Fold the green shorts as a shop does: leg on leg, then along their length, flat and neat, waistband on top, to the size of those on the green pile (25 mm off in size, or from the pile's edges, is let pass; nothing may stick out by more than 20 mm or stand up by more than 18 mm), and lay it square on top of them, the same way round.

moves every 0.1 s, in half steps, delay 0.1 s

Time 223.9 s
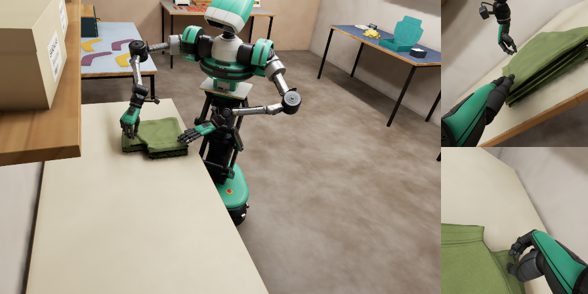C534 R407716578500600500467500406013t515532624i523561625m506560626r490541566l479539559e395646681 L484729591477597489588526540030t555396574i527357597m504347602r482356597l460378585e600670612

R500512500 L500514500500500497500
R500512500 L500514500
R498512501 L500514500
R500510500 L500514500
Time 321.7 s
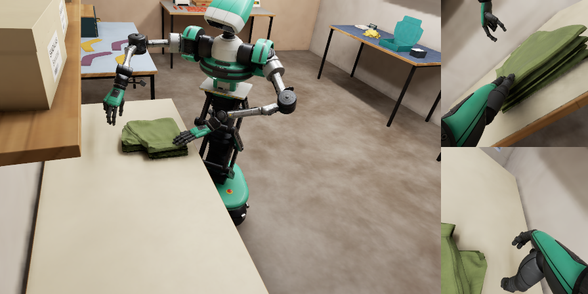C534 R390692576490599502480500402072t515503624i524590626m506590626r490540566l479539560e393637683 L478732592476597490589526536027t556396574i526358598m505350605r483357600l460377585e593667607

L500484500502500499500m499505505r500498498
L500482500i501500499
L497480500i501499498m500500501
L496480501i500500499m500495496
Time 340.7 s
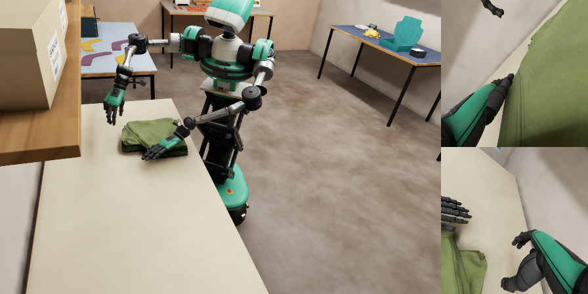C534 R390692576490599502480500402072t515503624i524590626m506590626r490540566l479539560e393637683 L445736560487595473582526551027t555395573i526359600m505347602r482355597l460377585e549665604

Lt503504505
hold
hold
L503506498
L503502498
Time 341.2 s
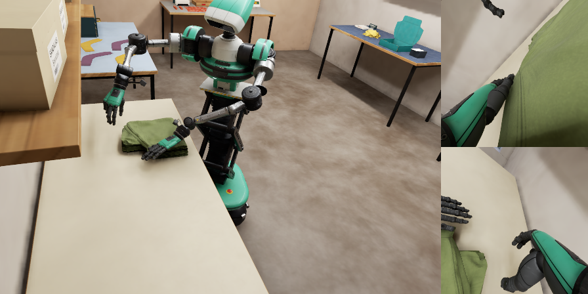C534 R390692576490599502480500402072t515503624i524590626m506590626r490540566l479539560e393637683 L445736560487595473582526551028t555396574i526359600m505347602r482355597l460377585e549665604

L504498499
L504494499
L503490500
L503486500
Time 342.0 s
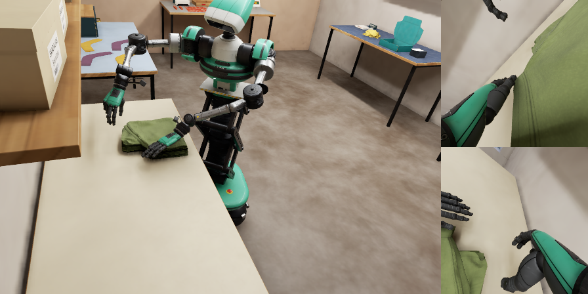C534 R390692576490599502480500402072t515503624i524590626m506590626r490540566l479539560e393637683 L446731560488596474583524550031t558399577i526359600m505347602r482355597l460377585e550661602

L504472499e511484492
L507472500501500502500
L517470502501498502500
L526464501502496503500
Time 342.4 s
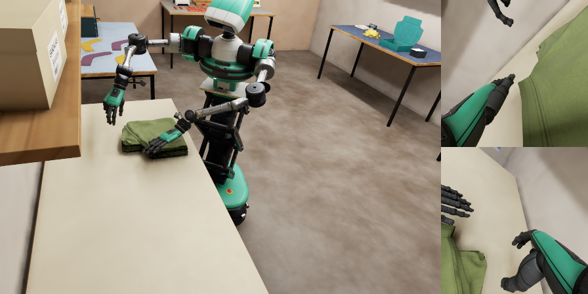C534 R390693576490599502480500402072t515503624i524590626m506590626r490540566l479539560e393637683 L447725560488596474583524551029t556396575i526359600m505347602r482355597l460377585e553658600

L534464505505496504500
L539462505505496504500
L545462506505494504500
L548464506505494504500
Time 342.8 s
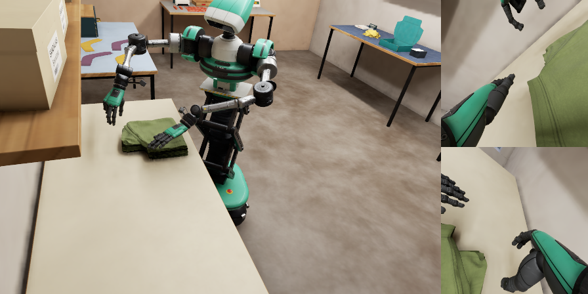C534 R390692576490599502480500402072t515503624i524590626m506590626r490540566l479539560e393637683 L452719560486596476581525553028t556396574i526359600m505347602r482355597l460377585e562655598

L546464508504494505500
L543462507502494503500e549478498
L540466510504494502500e542478498
L537466509504496502500e540482500
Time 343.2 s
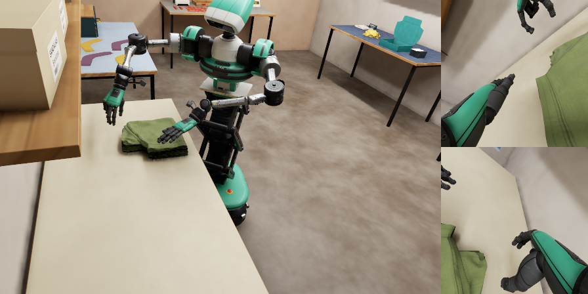C534 R390692576490599502480500402072t515503624i524590626m506590626r490540566l479539560e393637683 L464710562484596478577526558028t556396574i526359600m505347602r482355597l460377585e574652597

L536470508502496503500e540486503
L533470507502494503500
L532470509
L532474509503496500500
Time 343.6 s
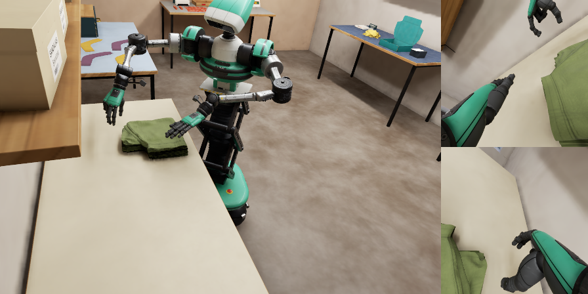C534 R390692576490599502480500402072t515503624i524590626m506590626r490540566l479539560e393637683 L470703563482596479574527561028t556396574i526359600m505347602r482355597l460377585e583648597

L530474507502496503500
L528476507502496503500
L526478508501496502500
L526478508501496502500
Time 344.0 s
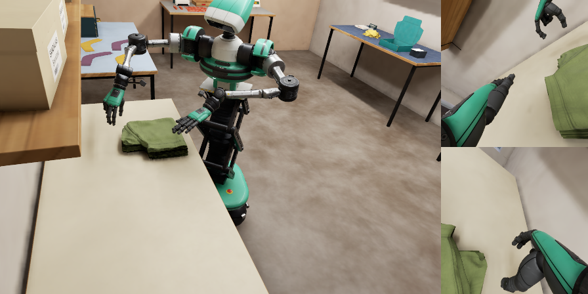C534 R390692576490599502480500402072t515503624i524590626m506590626r490540566l479539560e393637683 L478697565481596480572527564028t556396574i526359600m505347602r482355597l460377585e590646599

L523480507501496502500
L520484507
L518486507501498502500
L515488503
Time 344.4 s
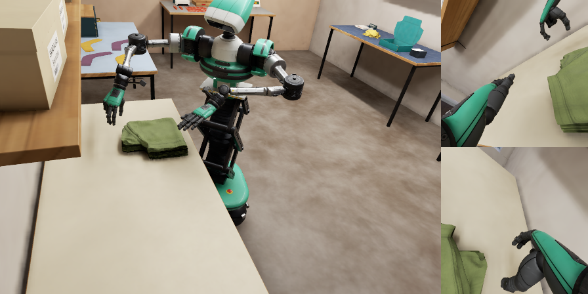C534 R390692576490599502480500402072t515503624i524590626m506590626r490540566l479539560e393637683 L483693567480596480570528566028t556396574i526359600m505347602r482355597l460377585e595645601

L510492503502498499500
hold
L500500500500500500500
hold
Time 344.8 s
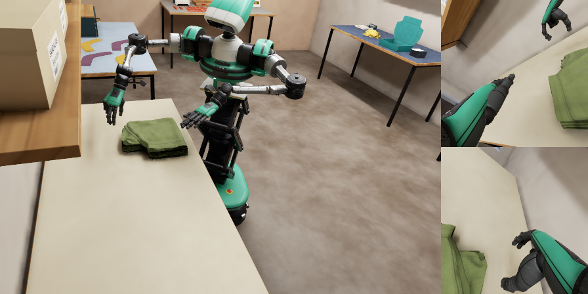C534 R390692576490599502480500402072t515503624i524590626m506590626r490540566l479539560e393637683 L485691568481596481569527567028t556396574i526359600m505347602r482355597l460377585e597644601

L500500500
Rt500499500i500502500m500501500
R496496505
R494494512t500497500i500502500m500503500
R491492517
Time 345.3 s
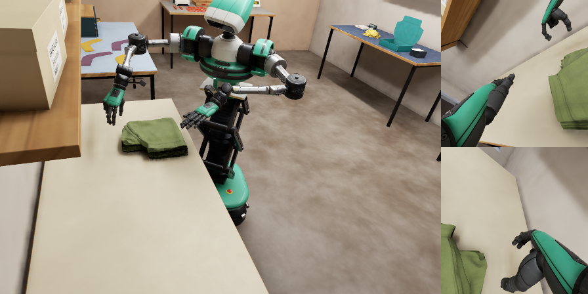C534 R390692576490599502480500402073t515503624i524591626m506591626r490540566l479539560e393637684 L485691568480596481569528567028t556396574i526359600m505347602r482355597l460377585e597644601

R487492520t501497500i500503500m500503500
R486492521500502500500
R485490524t500497500i500504500m500503500
R487488525
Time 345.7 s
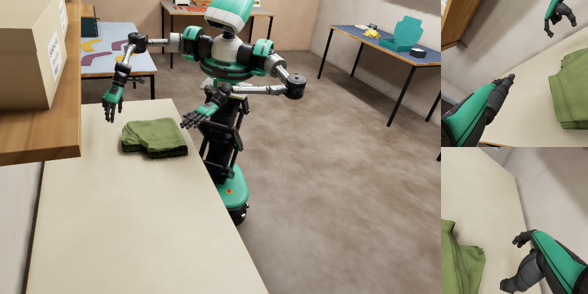C534 R387691581490599502480500402079t515500624i524594626m507594626r490540566l479539560e392636688 L485691568480596481569528567028t556396574i526359600m505347602r482355597l460377585e597644601

R483488528t500497500i500503500m500503500
R485488529t500497500m500503500
R483488531500502500500t500497500i500503500m500504500
R482488529t500497500
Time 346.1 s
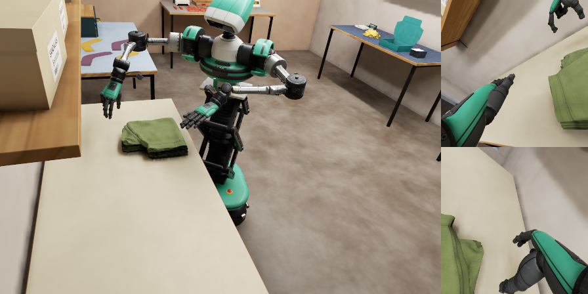C534 R384688586490599502479500402086t515496624i524598626m507597626r490540566l479539560e391636694 L485691568480596481569528567028t556396574i526359600m505347602r482355597l460377585e597644601

R482486529t500497500i499503500m500503500
R483486531t500497500i499502500m500503500
R482488529500502500500t500497499i500502499m500503499
R484490525i500502499m500503499
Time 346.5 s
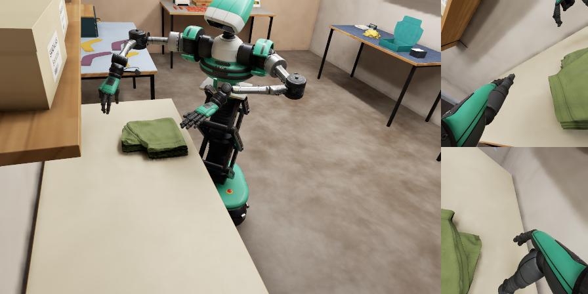C534 R380686593490599502478500402095t515492624i524602626m507601626r490540566l479539560e390635700 L485691568480596481569528567028t556396574i526359600m505347602r482355597l460377585e597644601

R487490522t500497499i500503499m500503500
R487490522
R489492521t500499500
R491492517500502500500t500499500i500503499m500501500
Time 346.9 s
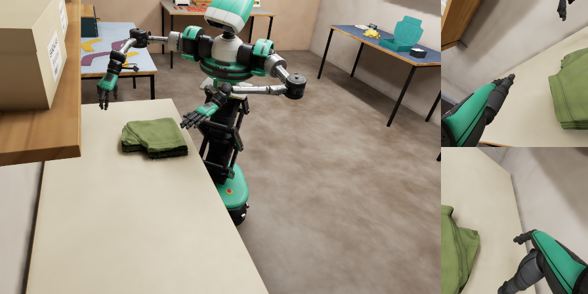C534 R377684598490599502478500403096t515489623i523603625m507605625r490540566l479539560e390635705 L485691568480596481569528567028t556396574i526359600m505347602r482355597l460377585e597644601

R493494513
R494496509
hold
hold
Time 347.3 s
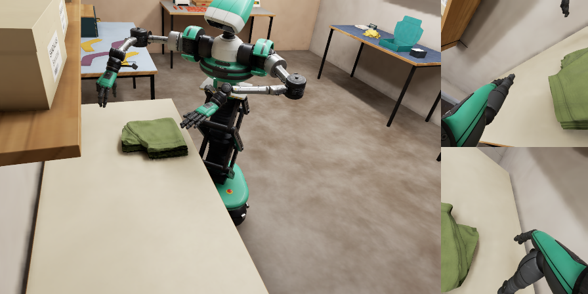C534 R375682601490599502477500403096t515488623i523605624m507606625r490540566l479539560e390635708 L485691568480596481569528567028t556396574i526359600m505347602r482355597l460377585e597644601

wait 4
R503498500
hold
hold
hold
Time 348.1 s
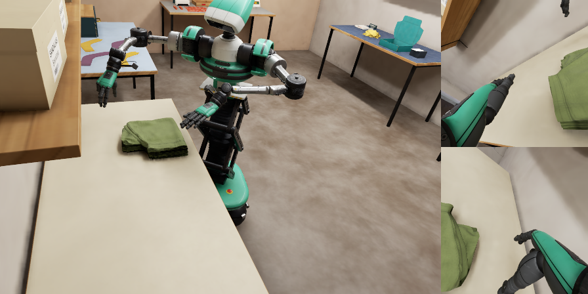C534 R375682601490599502477500403096t515488623i523605624m507606625r490540566l479539560e390635708 L485691568480596481569528567028t556396574i526359600m505347602r482355597l460377585e597644601

hold
hold
hold
hold
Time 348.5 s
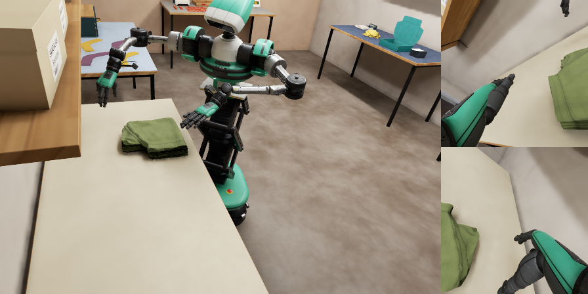C534 R375682601490599502477500403096t515488623i523605624m507606625r490540566l479539560e390635708 L485691568480596481569528567028t556396574i526359600m505347602r482355597l460377585e597644601

hold
hold
hold
hold
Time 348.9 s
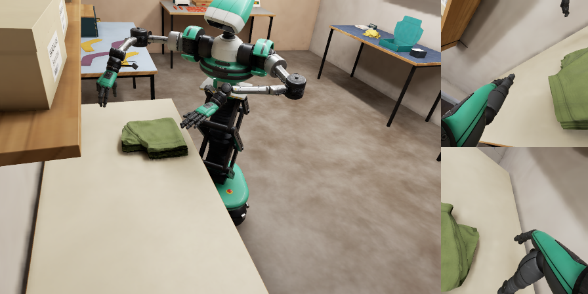C534 R375682601490599502477500403096t515488623i523605624m507606625r490540566l479539560e390635708 L485691568480596481569528567028t556396574i526359600m505347602r482355597l460377585e597644601

done
